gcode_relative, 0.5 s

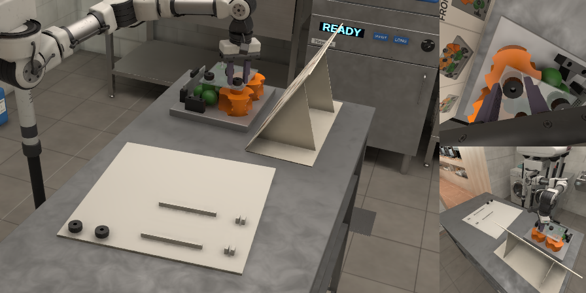R 713 380 1004, 0 1 -100, -78 -63 -1, 37. Base. Camera 1216 -1181 1760, -28 81 -52, 93 36 5

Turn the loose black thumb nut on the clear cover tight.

G91 G1 X-0.6 Y0.2 Z-0.2 A-0.4 B-0.4 C60.0 S36.8
